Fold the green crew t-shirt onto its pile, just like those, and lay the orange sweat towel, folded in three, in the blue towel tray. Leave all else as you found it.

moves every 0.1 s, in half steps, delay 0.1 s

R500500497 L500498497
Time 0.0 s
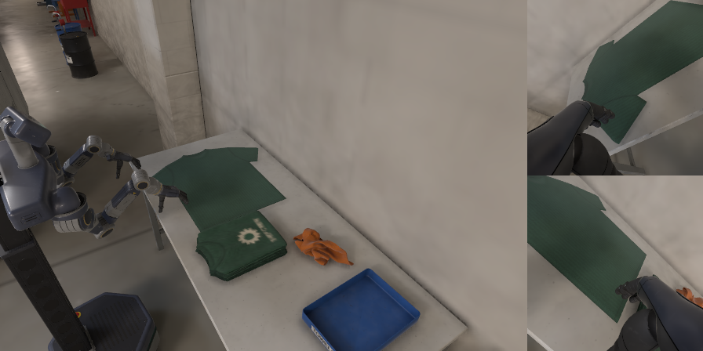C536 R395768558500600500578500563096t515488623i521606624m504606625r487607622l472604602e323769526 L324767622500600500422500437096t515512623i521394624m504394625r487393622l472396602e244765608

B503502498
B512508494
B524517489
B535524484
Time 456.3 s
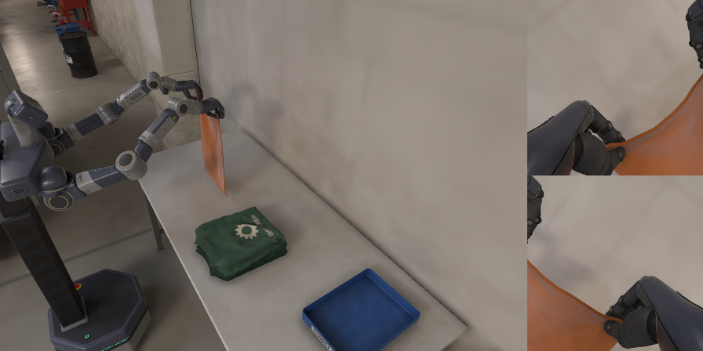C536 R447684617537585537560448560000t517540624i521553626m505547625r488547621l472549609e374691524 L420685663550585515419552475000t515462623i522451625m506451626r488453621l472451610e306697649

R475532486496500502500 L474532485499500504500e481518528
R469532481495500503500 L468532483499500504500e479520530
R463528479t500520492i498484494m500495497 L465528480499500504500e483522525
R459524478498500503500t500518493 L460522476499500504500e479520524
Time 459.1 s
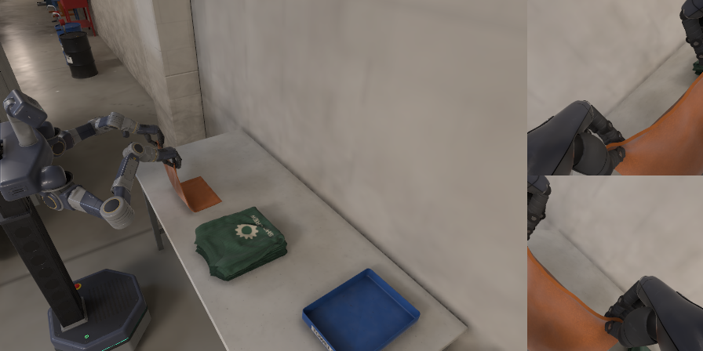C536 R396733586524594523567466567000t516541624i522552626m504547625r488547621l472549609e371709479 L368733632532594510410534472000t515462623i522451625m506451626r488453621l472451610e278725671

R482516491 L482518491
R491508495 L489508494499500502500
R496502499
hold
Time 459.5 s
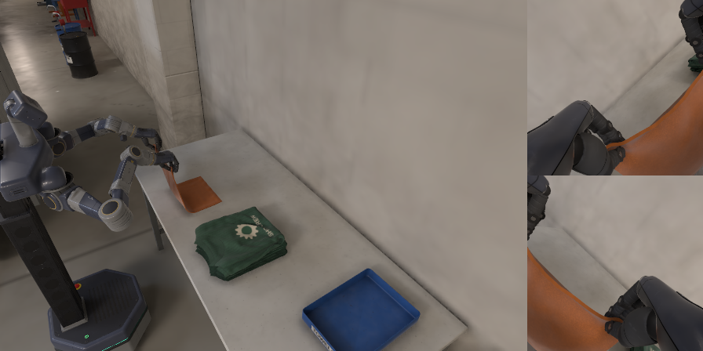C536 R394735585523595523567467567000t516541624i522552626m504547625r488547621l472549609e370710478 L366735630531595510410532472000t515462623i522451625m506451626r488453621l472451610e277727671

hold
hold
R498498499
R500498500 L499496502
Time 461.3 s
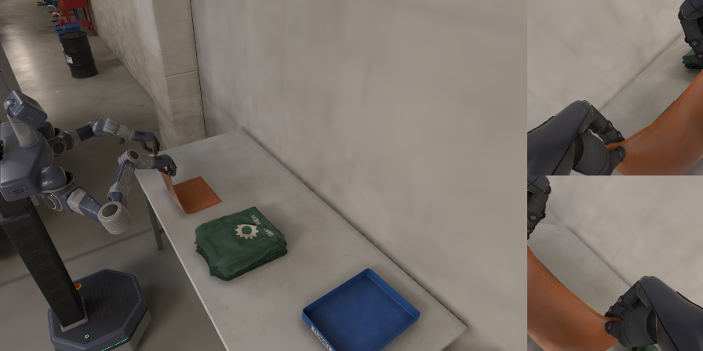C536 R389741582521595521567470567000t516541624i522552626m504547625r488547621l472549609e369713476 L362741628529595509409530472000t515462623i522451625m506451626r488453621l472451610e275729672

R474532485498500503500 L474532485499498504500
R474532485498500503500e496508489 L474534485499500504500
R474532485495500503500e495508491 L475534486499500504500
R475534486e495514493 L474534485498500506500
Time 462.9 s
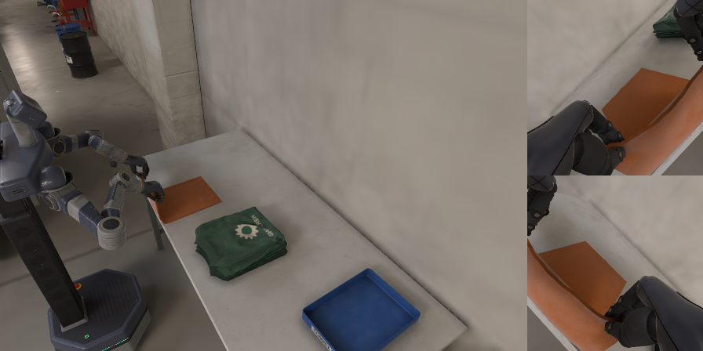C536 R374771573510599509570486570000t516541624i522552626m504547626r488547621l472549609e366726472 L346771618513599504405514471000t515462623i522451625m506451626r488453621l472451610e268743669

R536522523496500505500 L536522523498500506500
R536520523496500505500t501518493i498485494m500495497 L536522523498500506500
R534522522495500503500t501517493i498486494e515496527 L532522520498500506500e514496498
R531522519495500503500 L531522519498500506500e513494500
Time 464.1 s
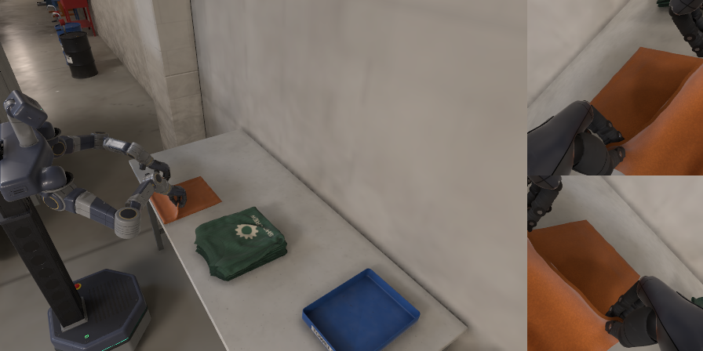C536 R394792585496600496570505571000t514541624i520552626m503547625r488547621l472549609e374729489 L367792631495600498405494470000t515462623i522450625m506451626r488453621l472451610e276745666

R512534507493500505500t503519492i499484493m501494497 L511534509499500507500e516500492
R509532505495502503500t503523490i499482493 L508532506498500506500e511506493
R505526504498502503500t502521491i497483493 L503528502498500506500e508508493
R502518501498500503500t502516494i499485495m502495498 L502520501e505506494
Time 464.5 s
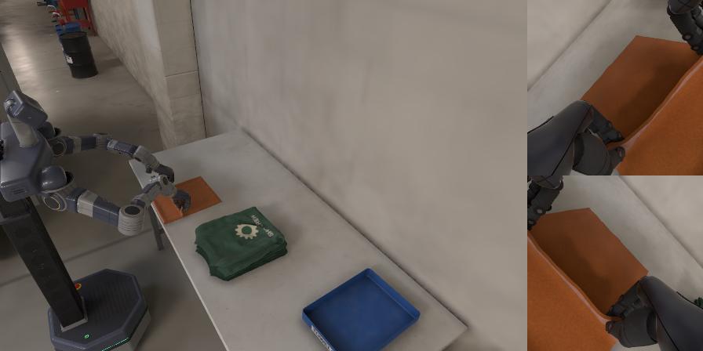C536 R396798587493600493571510570000t514541624i521552626m503547625r488547621l472549609e374731493 L368798632490599497405490471000t515462623i522450625m506451626r488453621l472451610e279746664

R498510499 L500510500
R498502499 L497502500500500500500
Rm501495497
hold
hold
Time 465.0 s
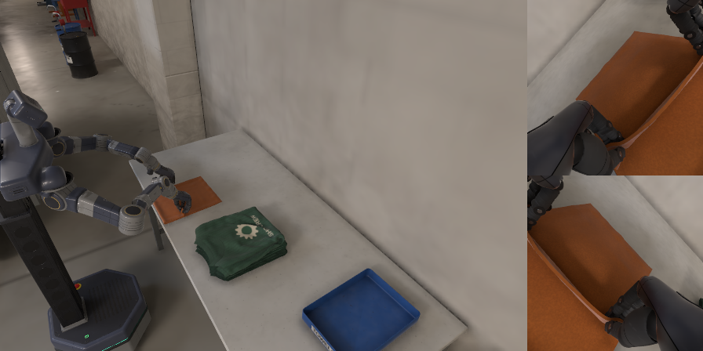C536 R396799586492599493570511570000t516541624i522552626m504547626r488547621l472549609e374731494 L368799632490599497405489471000t515462623i522450625m506451626r488453621l472451610e279746664

R497490498501500498500 L497490498500500497500
R494480495502500497500 L492480497501500496500
R488470493504500495500 L487470495502500494500
R483462489505500494500 L483462492503500492500
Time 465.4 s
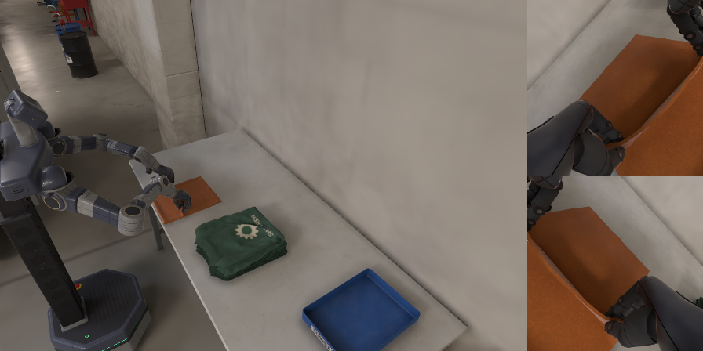C536 R395795586494600494570508571000t516541624i522552626m504547626r488547621l472549609e374730492 L367796631493600498405492471000t515462623i522450625m506451626r488453621l472451610e277746665

R481458488508500493500 L480458490502500491500
R479458488508500493500 L479458488502500491500e486488512
R475462486505500494500 L475460486503500492500
R472462483505500494500 L472462483503500492500
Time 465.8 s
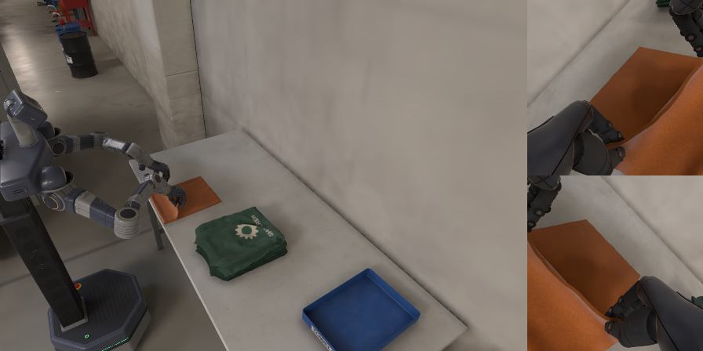C536 R390786583500600500571500571000t516541625i522552626m504547626r488547621l472549609e372728486 L363786628500600500404500470000t515462623i522450625m506451626r488453621l472451610e274744667

R471464482507500495500 L471464482502500491500
R468466480507500495500e490490477 L468466483502500491500
R466466481505500494500e493484474 L466466481503500492500
R465466480505500494500 L465466480502500494500
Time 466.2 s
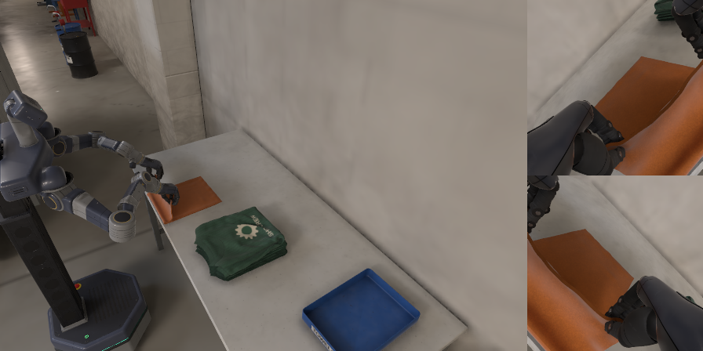C536 R383778579505600505571493571000t516540625i522552626m504547626r488547621l472549609e370726479 L356778624506600502405507470000t515462623i522450625m506451626r488453621l472451610e271744669

R466466478505500494500 L465466480502500494500
R466466478505500497500 L465466480502500494500e494486508
R465464480505500497500 L465464480502500494500e497484508
R465466480504500495500 L465466480502500494500
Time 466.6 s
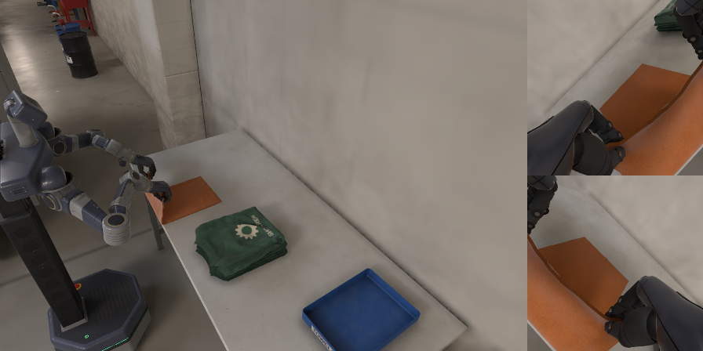C536 R377771575508599508570488570000t516540625i522552626m504547626r488547621l472549609e367724474 L350771621511599503405511470000t515462623i522450625m506451626r488453621l472451610e269742670

R465472480504500495500 L465472480502500494500
R465482480504500495500 L465482480502500494500
R468504483 L469504481
R475524486e491510488 L477524484
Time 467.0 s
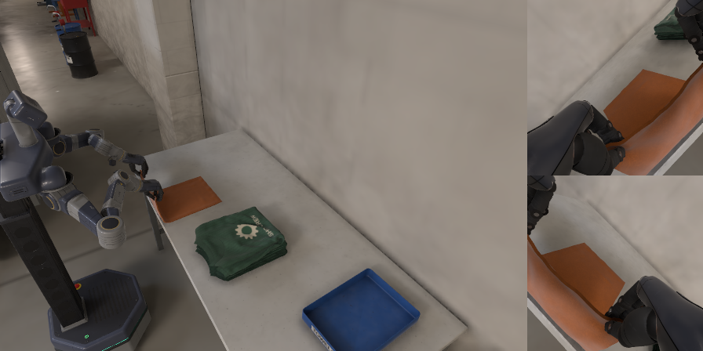C536 R370768571511599511570484570000t516540625i522552626m504547626r488547621l472549609e365725470 L343768616515599505406516470000t515462623i522450625m506451626r488453621l472451610e268743670

R500528500498500503500e502502504 L500528500498502506500
R523522516495500506500e514498518 L523522516498502509500
R536522523492500507500e519500528 L536520523498500509500
R537522524493498505500e516504528 L538522522497500508500
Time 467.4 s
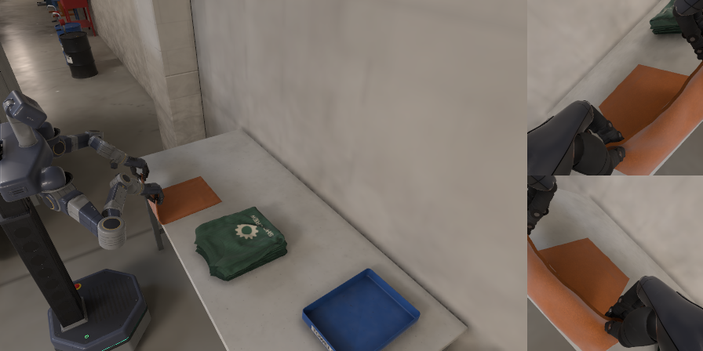C536 R374774573508599507570489570000t516540625i522552626m504547626r488547621l472549609e366725473 L346774618510599503405510471000t515462623i522450625m506451626r488453621l472451610e268743669

R534526522495500506500e514506524 L534526522498500506500
R529528518496500505500t501519493i498485494m500494497e512508524 L529530518498500506500
R528532517495500503500t501517493i498486494m500495497e513506523 L526532515498500506500
R528534517495500503500 L526534515498500506500
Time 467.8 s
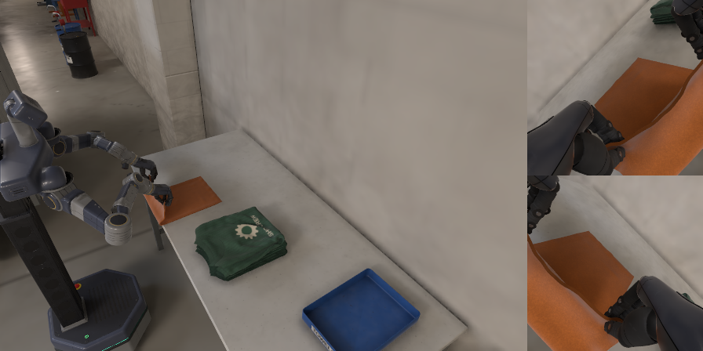C536 R382782578503600503571496571000t517540625i525551626m503547626r488547621l472549609e369726478 L354782623504600501404504471000t515462623i522450625m506451626r488453621l472451610e270744669

R528532517496500505500i495488495 L528534517498500506500
R528532517495500506500 L529532518497500508500
R529532518492500507500 L531530519498500509500e519496495
R531530519491500508500 L531530519497500510500e524492496
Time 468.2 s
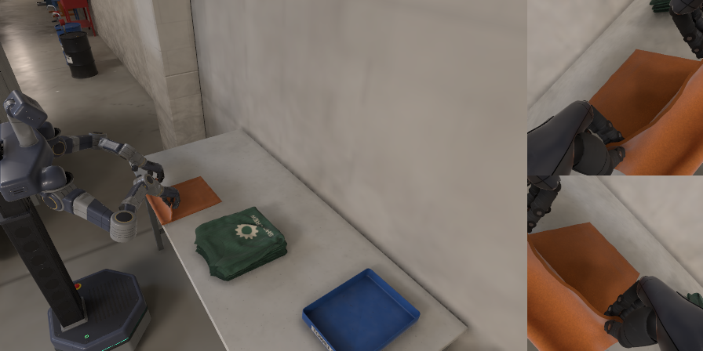C536 R388789582498600498570503571000t516541624i524552626m503548626r488547621l472549609e372728484 L361789627497600499404497471000t515462623i522450625m506451626r488453621l472451610e273745667

R530530521491500508500t501519493i496485494 L530530521497500510500
R528530519492500507500t501522491i496483493m502493496 L529530518497500510500
R526528515492500507500t501520492i496484494 L526530515497500510500
R523526513492500507500t502517493i499486494m501495497 L522526514497500510500
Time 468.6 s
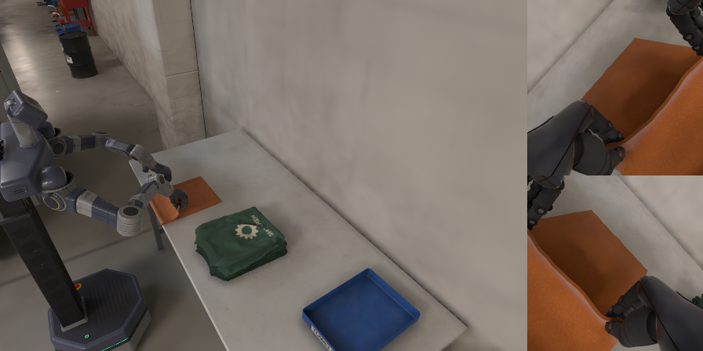C536 R394795585492599492570511571000t514541624i519552626m504548626r488547621l472549609e374729492 L367795631489599497405489471000t515462623i522450625m506451626r488453621l472451610e279744665

R517522511494500508500t503520492i501483494m500493497e508498532 L515522510497500510500
R509516507495502506500t503524490i500482493m500492496 L509516507497500508500
R505506504t502528487i496481492m501491495 L505508504
R500500500499500502500t501521492i496485494m502494497
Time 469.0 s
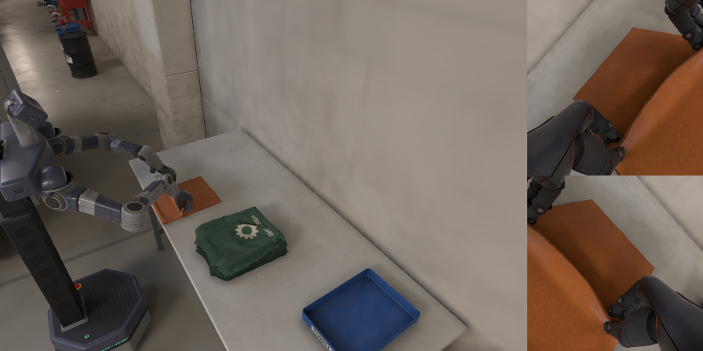C536 R397799587488599488570517570000t516540625i522552626m502547626r488546621l472549609e376729497 L369799632483598494406483471000t515462623i522450625m506451626r488453621l472451610e282744663

Rt501518493i498486494m502495497 L498498499500500500500
hold
hold
L497500500
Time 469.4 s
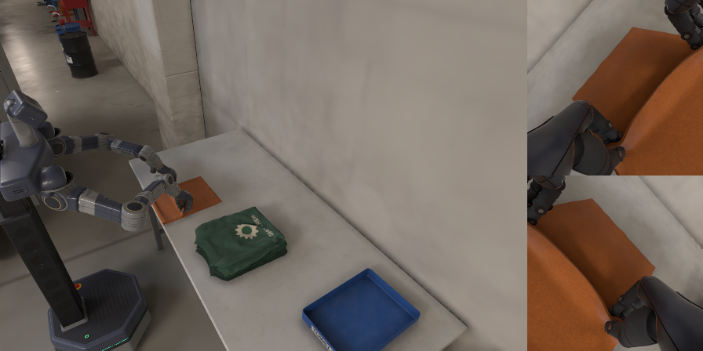C536 R397799587487598488569518570000t515540624i521553626m503548626r488547621l472549609e376729497 L369799632483598494406482471000t515462623i522450625m506451626r488453621l472451610e282744663

Ri499485494
R498500499
L497500500
R500500497
L497500500
hold
